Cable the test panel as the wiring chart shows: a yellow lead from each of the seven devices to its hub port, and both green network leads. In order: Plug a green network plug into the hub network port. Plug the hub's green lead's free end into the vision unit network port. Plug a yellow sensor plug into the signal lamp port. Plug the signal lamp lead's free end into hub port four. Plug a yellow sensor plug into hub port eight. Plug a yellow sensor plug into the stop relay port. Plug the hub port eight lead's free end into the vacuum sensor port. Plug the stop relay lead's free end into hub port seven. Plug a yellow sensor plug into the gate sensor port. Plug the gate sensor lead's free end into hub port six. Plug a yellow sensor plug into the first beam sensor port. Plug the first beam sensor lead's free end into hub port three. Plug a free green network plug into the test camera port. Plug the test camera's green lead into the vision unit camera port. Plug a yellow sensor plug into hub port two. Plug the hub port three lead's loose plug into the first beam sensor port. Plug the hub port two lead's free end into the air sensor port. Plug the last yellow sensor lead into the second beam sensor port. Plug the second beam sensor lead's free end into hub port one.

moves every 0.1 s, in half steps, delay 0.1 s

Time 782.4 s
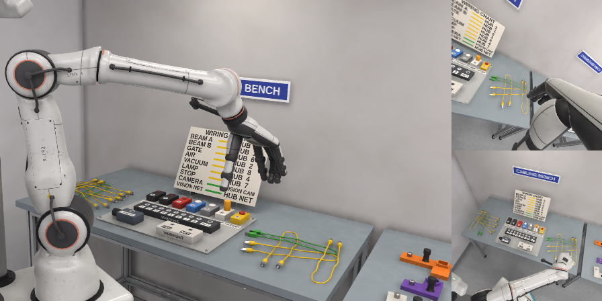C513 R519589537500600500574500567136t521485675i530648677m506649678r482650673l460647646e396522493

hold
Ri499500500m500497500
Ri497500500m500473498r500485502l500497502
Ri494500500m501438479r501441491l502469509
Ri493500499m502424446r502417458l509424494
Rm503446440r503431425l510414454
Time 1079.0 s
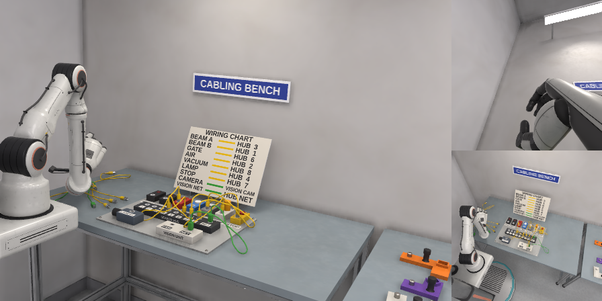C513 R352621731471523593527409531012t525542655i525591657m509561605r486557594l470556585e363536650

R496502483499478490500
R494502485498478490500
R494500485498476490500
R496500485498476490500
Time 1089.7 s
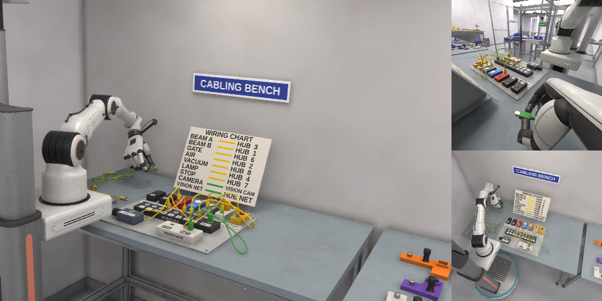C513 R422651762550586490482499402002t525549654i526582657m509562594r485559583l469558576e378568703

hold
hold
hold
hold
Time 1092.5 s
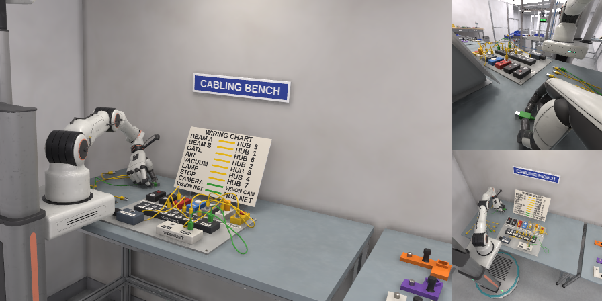C513 R424671764550586491482500402004t525548655i525583657m509563594r486559584l469558576e380582708

Rt500498500i499502500
Rt500495500i499505500r500500501
Rt500495500i499506500m500500503r500498504l500499502
Rt500497500r500498506l500500504
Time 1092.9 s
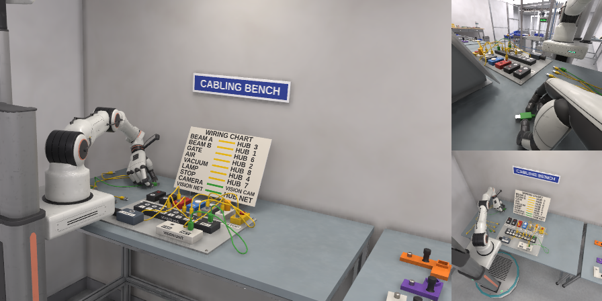C513 R424671764550586491482500402009t525544655i525587657m509563595r486560584l469558577e380582708

Rm500500508r500498506
Ri500501499m500499508r500498504l500500502
Rt500501500m500500503r500500503l500500502
Rm499500503r500500503
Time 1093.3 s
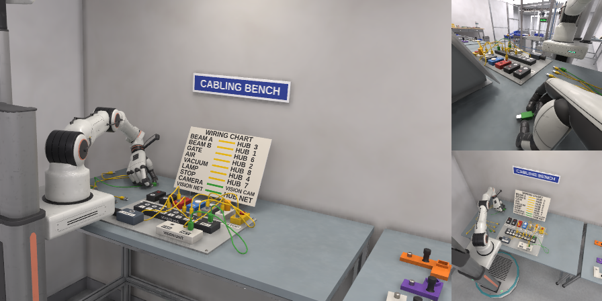C513 R424671764550586491482500402013t525542655i524591657m509562603r486557591l469558581e380582708

Rl500500502
Rl501499501
Rm500500501
Rl501499501
R501496496i500499500
Rl500499501
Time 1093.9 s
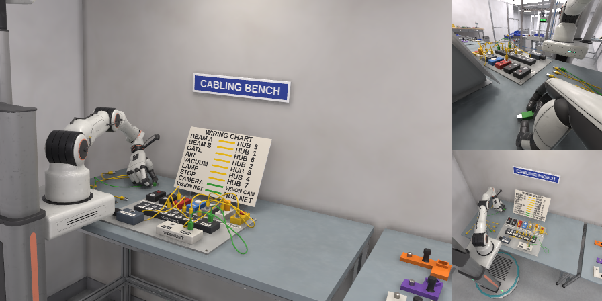C513 R424671764550586491482500402012t525543655i525591656m509562605r486557594l470557583e380582708

R500484498l500499501
R500470498
R499446496
R497426492
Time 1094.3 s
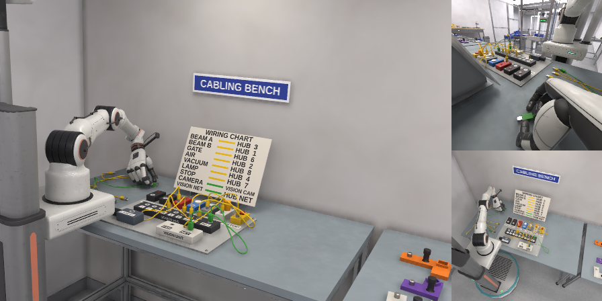C513 R424668764550586491482500402012t525543655i525591656m509562605r486557594l470555584e380580707

R491412478
R481408463
R471410447
R467416436
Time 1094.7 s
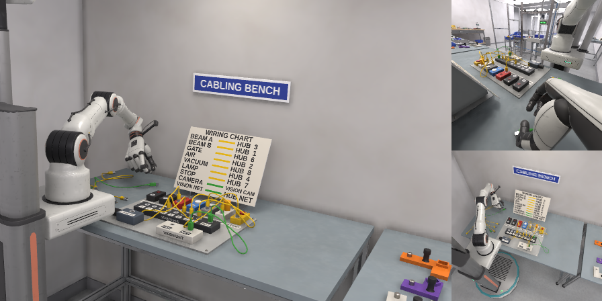C513 R422651761551586492482501402012t525543655i525591656m509562605r486557594l470555584e378562703

R472436443
R480456459
R489478476
hold
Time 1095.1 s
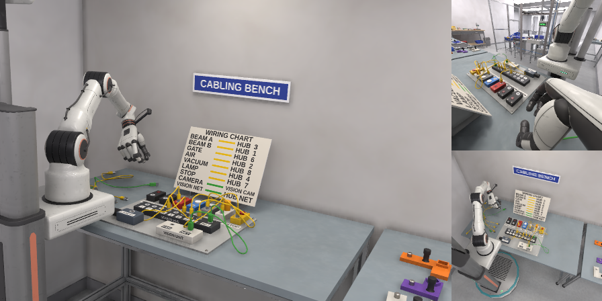C513 R416637750551586493483502401012t525543655i525591656m509562605r486557594l470555584e375544694

hold
hold
R494500497500506500500t500498500i500502500
R484500498502510500500t499492500i499507500
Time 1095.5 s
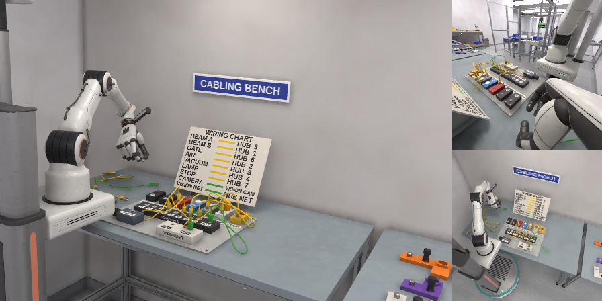C513 R415636749550586491482500402012t525543655i525591656m509562605r486557594l470555584e375544693

R472504500506518501500t498487504i498512504
R462506500508526501500t495485513i497515514
R449508503508534501500t498486519i498514519
R439510503508540501500i499508513
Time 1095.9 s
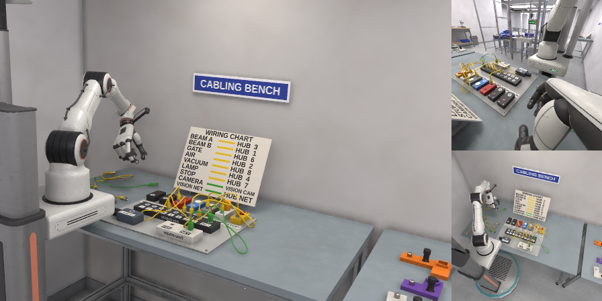C513 R409637749549586488469504405031t522530660i522604663m509562605r486557594l470555584e375545694

R433510504506544503500
R431512504504548503500t500499502
R427512503502550502500t500498500
R425514503499552504500t500501499
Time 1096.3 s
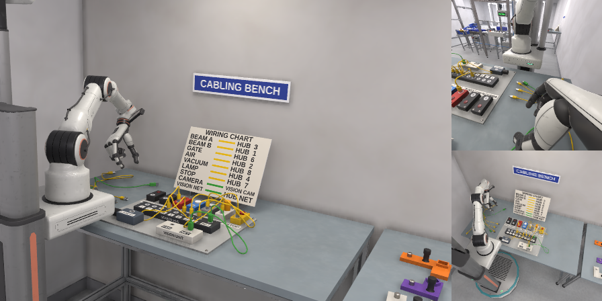C513 R394639750543587477441507420044t522522675i521612676m509562605r486557594l470555584e374550697

R422514505497552506500t500499500
R424516505495550505500
R431522502493546505500t500499501
R444526498493540505500
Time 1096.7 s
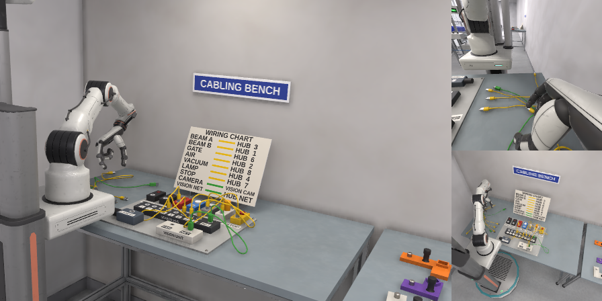C513 R377643751529587461415505447045t521520675i521612676m509562605r486557594l470555584e375555700

R460532494495530505500
R475536492497520506500
R487538490
R498532490500504502500
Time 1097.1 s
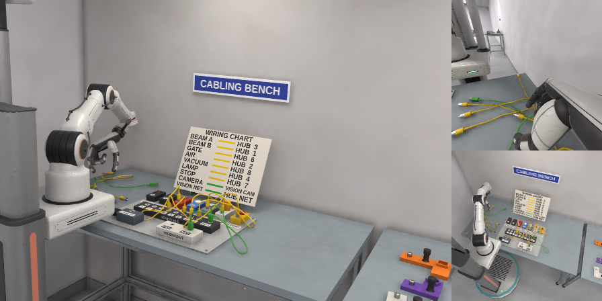C513 R366650750517586451405500468045t522520676i521612676m509562605r486557594l470555584e376558701

R501522492
R503514494
R501506496
hold
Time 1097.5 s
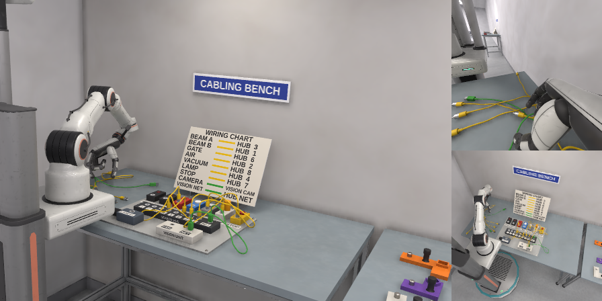C513 R366656749515585450405500470045t522520676i521612676m509562605r486557594l470555584e376560702

hold
hold
R504504486502498500500
R507512477502496500500
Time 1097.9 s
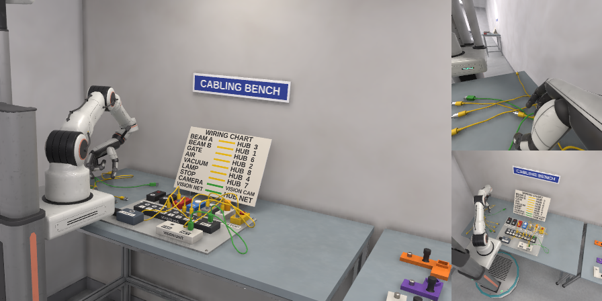C513 R366656749515586451405500469045t522520676i521612676m509562605r486557594l470555584e376560702

R509520469500494500500
R509524467500494498500
R505522477
R503516490502498500500
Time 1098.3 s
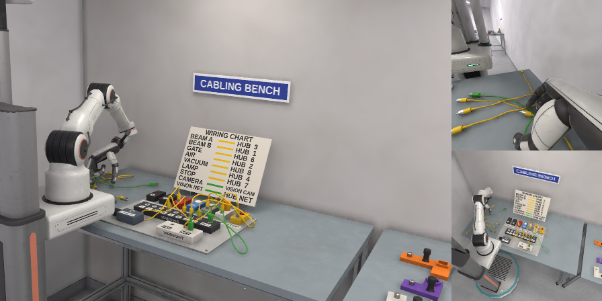C513 R368661743518586452406500466045t522520676i521612676m509562605r486557594l470555584e376557701

R505516497
R506514499
R510510501
R516506504
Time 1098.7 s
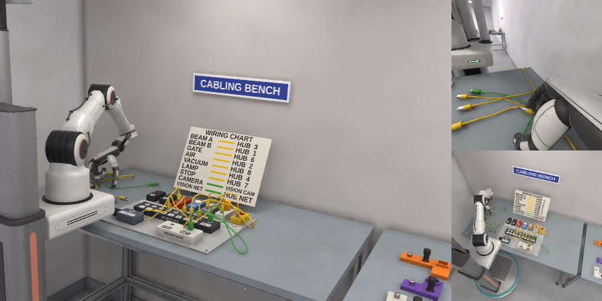C513 R369665743518586452406500465045t522520676i522612676m509562605r486557594l470555584e377558701

R519506505
R520502503
R514498502r499500500
R510498501
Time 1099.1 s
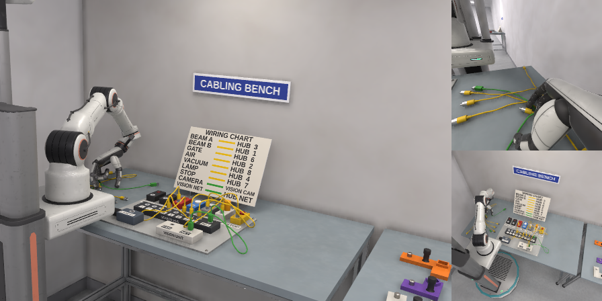C513 R372666744518586452406500465045t522520676i521612676m509562605r486557594l470555584e378560702

hold
R502498498
hold
hold
